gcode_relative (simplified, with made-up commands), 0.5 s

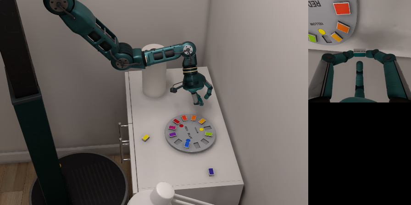R 579 -199 89, 40 -7 -91, 59 79 19, 27, tips 0 -24 152, 21 12 152, -15 9 149. Base. Camera -79 -1288 1255, 27 67 -69, 93 -37 0

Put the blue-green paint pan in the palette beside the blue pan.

G91 G1 X-60.2 Y-97.8 Z-14.4 A-0.1 B-1.5 C2.9 S12.7
